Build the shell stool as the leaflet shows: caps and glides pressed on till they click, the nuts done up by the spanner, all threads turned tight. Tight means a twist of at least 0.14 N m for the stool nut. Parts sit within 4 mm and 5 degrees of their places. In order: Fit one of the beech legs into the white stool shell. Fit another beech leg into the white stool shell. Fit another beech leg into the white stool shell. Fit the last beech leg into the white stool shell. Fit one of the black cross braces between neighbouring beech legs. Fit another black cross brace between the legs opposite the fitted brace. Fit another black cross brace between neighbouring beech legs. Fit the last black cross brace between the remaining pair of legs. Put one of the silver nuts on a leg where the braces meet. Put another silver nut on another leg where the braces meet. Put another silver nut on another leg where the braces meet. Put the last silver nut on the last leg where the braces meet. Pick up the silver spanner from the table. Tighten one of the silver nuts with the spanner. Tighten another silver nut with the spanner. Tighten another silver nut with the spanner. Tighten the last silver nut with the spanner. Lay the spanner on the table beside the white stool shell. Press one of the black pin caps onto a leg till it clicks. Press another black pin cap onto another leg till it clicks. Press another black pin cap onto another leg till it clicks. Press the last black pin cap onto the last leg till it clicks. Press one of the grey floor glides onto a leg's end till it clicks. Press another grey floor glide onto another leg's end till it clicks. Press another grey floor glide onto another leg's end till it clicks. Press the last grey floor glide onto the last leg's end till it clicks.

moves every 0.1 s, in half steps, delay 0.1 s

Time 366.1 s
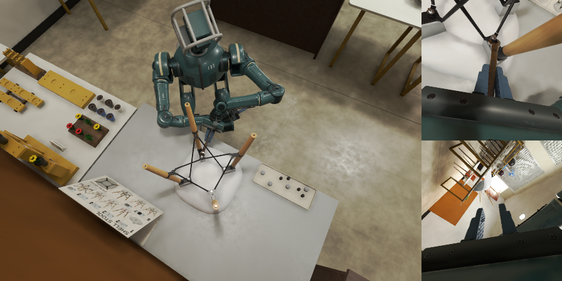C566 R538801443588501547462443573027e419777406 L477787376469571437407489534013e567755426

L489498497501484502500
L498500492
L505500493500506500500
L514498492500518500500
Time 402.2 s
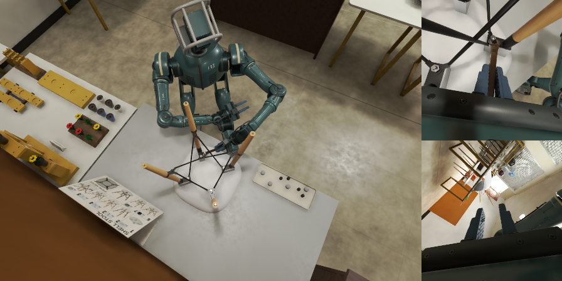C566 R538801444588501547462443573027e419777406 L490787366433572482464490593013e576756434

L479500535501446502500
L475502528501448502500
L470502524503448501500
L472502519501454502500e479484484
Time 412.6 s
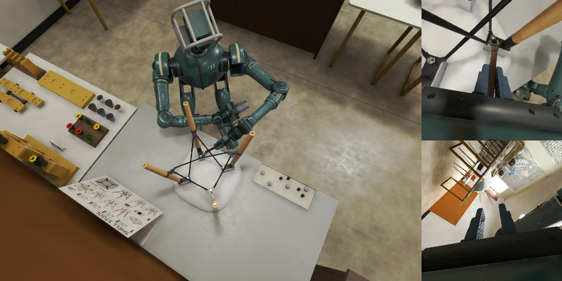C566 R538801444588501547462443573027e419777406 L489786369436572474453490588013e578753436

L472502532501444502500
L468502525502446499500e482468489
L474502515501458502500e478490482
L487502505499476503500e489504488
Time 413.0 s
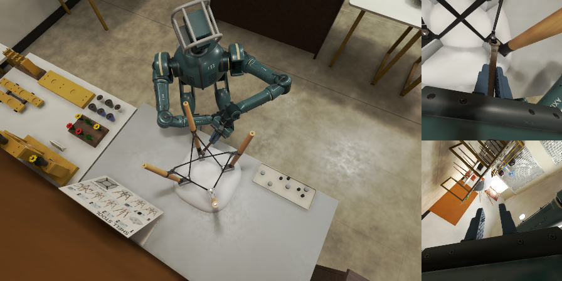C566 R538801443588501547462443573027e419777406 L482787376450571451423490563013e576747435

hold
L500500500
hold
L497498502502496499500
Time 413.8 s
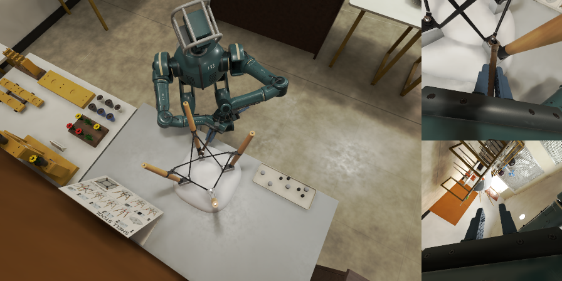C566 R538801443588501547462443573027e419777406 L478787377461571441411489545013e569745430

L479500503500472500500
L486498499501480502500
L493500495501490502500
L500500493500500500500
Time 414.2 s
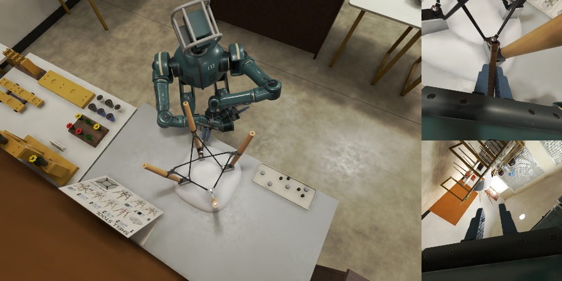C566 R538801443588501547462443573027e419777406 L474787378473571435404488527013e562744426

L507500492500508500500
L512498493500518500500e528502516
L521500493500532500500e544504528
L528498489500542500500
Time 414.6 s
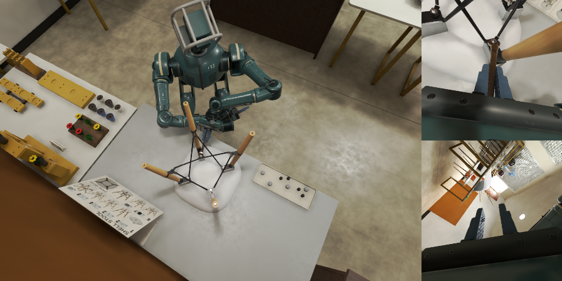C566 R538801443588501547462443573027e419777406 L476787376467571438408489536013e568745429

L529500486500544500500
L520498486499534498500
L513500490497520499500
L506500494497510499500
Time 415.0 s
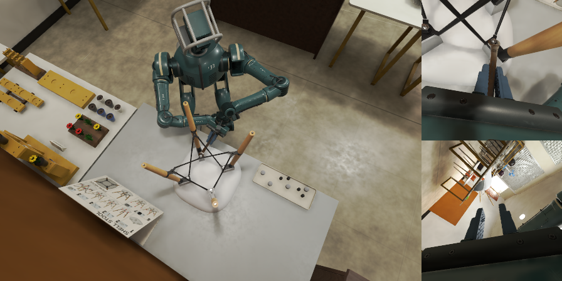C566 R538801443588501547462443573027e419777406 L481787373450571451422488561013e575748434

hold
L502498499499502498500
hold
hold
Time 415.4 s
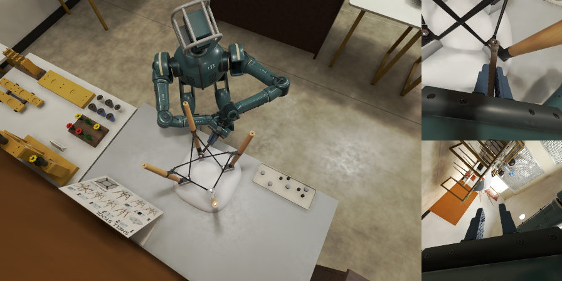C566 R538801443588501547462443573027e419777406 L481787373449571452424489565013e576748434

L509500492500518500500
L520498482500538500500
L521498476500544500500
L518498478497540499500
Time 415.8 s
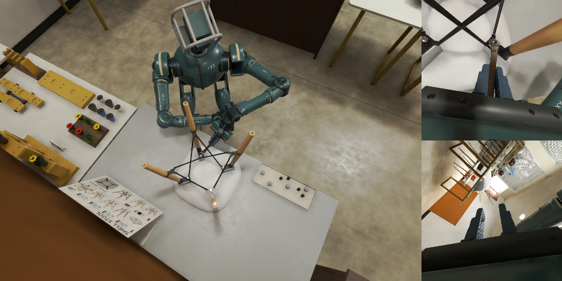C566 R538801443588501547462443573027e419777406 L484787370440571463438488578013e577753434

L512500484496528500500
L507500492497514502500
L502500496498506501500
hold
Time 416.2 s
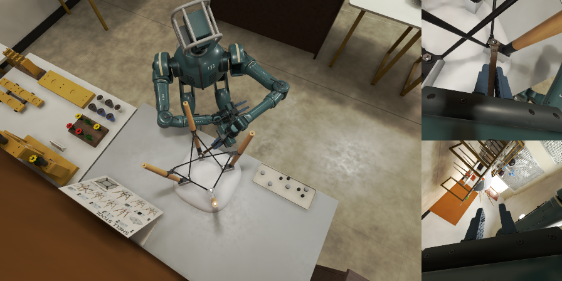C566 R538801443588501547462443573027e419777406 L487787367435571474453489588013e576756433

L501498497500502500500
hold
hold
hold
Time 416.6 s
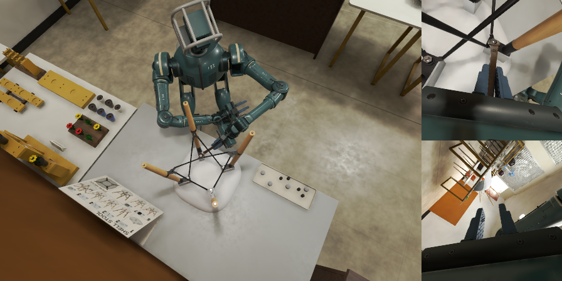C566 R538801443588501547462443573027e419777406 L487787367434571475455489588013e575756433

L504498491500512500500
L509500483498526501500
L509498479498530501500
L507498480498528501500
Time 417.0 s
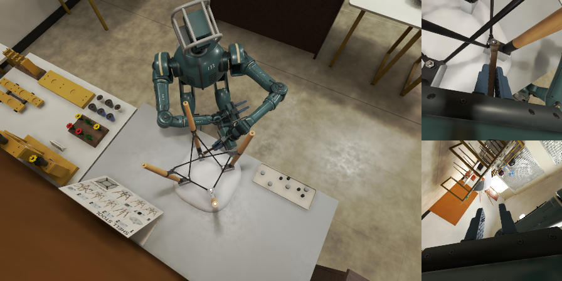C566 R538801443588501547462443573027e419777406 L488787364432571484466489594013e571759430

L505498485498520501500
L502498492498510501500
L501498495498506501500
hold
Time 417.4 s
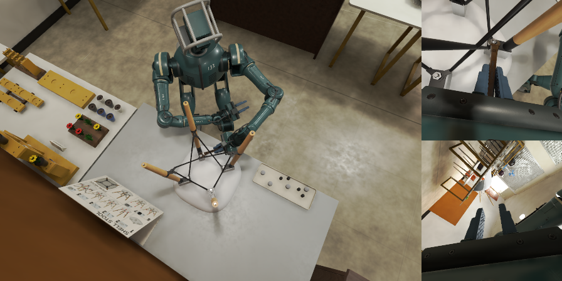C566 R538801444588501547462443573027e419777406 L489787362431572493479490597013e568759427

hold
L501498497500500500500
hold
hold
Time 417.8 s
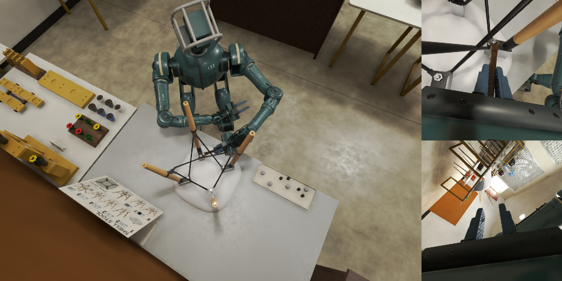C566 R538801444588501547462443573027e419777406 L489787361431572494481490598013e567759427

L508498502
L513498511499494503500
L507496528500472500500
L494500542500450500500e560470548
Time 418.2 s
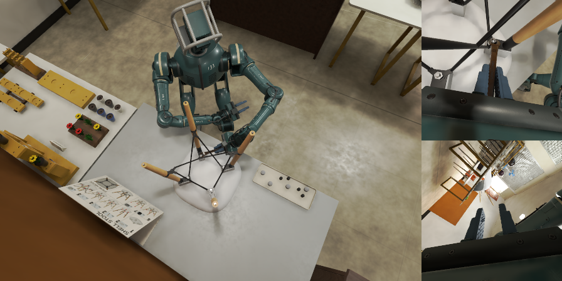C566 R538801443588501547462443573027e419777406 L490787363430571490476490597013e572759430

L484498544500444500500e549452546
L478500538501446502500e523446528
L472500532503446501500e503448512
L470500529503446501500e487456498
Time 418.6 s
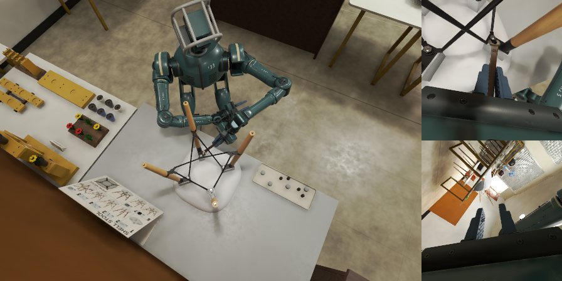C566 R538801443588501547462443573027e419777406 L486787372440571463439490579013e579748437

L467506523500446500500e476478482
L476502511501462502500e476498479
L490498503501484502500
hold
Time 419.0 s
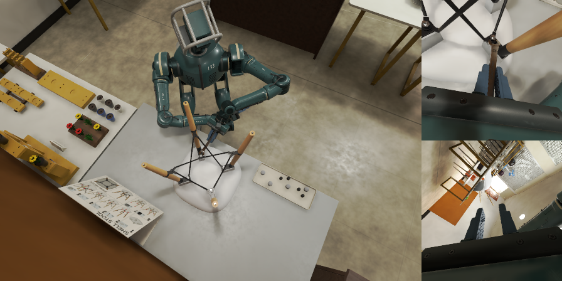C566 R538801443588501547462443573027e419777406 L480787376454571447418489556013e575745434

hold
L492500502500492500500
L485500506500484500500
L480500509500476500500
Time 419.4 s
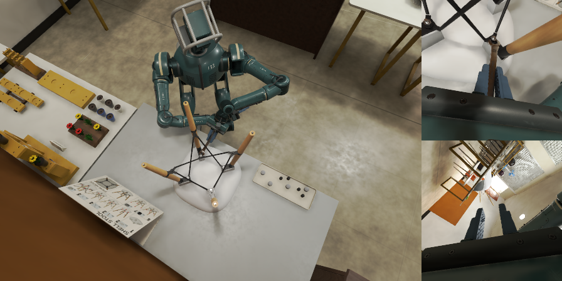C566 R538801443588501547462443573027e419777406 L479787377456571445415489552013e573744433

L477500508498470501500
L478500506499470503500
L482502501499476503500
L488500495501486502500
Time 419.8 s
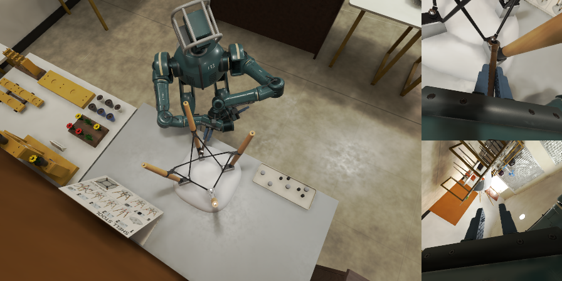C566 R538801443588501547462443573027e419777406 L475787378469570436406488532013e564743427

L496500493
L505500493500506500500
L509500492500514500500
L514500492500522500500
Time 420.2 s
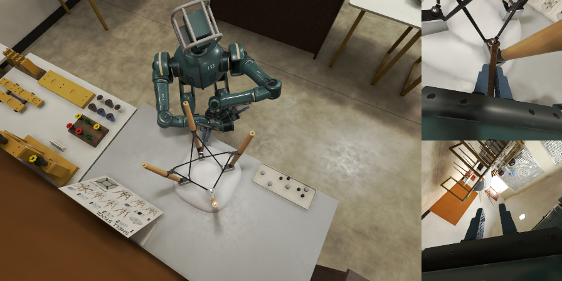C566 R538801443588501547462443573027e419777406 L475787377470571436406488531013e565743428

L518498492500528500500
L520498491500532500500e538504526
L522500490498532501500e533506525
L514500492498522501500
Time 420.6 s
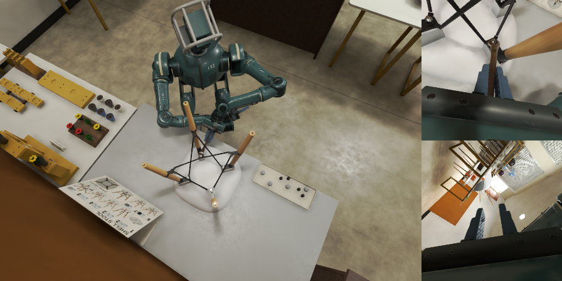C566 R538801443588501547462443573027e419777406 L479787375457571444415488551013e573745433

L509500495498512501500
L502498496500506500500
L503498498500504500500
hold
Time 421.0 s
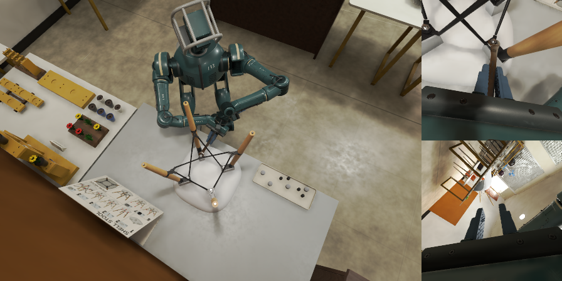C566 R538801443588501547462443573027e419777406 L480787374453571448419489558013e574745434

L502500499498502501500
hold
hold
L497500502500496500500
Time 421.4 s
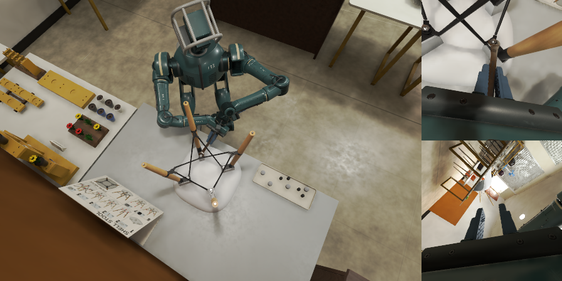C566 R538801443588501547462443573027e419777406 L480787374452571448420489559013e574746434

L495502507498490501500
L498502513
L502500515500498500500
L504498511500502500500
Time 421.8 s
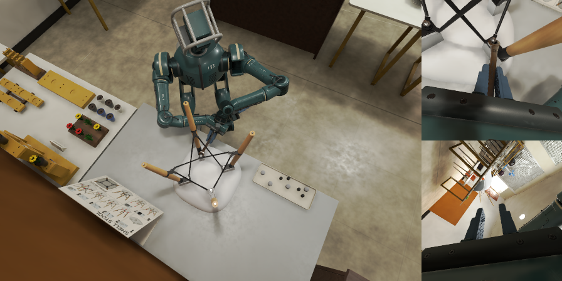C566 R538801443588501547462443573027e419777406 L480787376454570445417489555013e574745434

L505498504500506500500
L503498501
hold
hold
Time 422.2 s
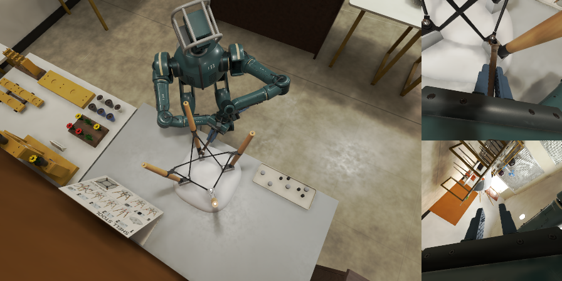C566 R538801443588501547462443573027e419777406 L481787377453570447419489557013e575746435

R499478510506498503500 L515496522500506500500
R497456518510498506500 L531488542500514500500
R497450523510498506500 L529472555503516501500
R497456518510498506500 L516462560503516501500e531480542
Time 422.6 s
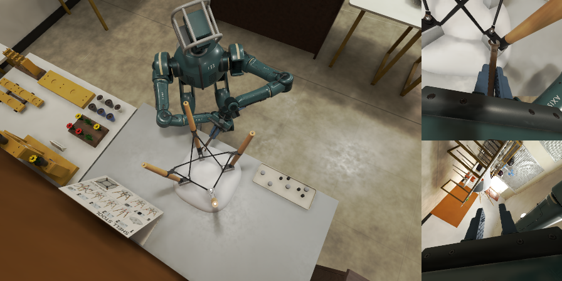C566 R537794447587501548463437569027e418773405 L486784384449571451423488563013e582745441

R497472511 L488442564502514499500
R500490504503500501500 L462422566502510499500
L445410557500508500500
R500500500 L442404543495508503500
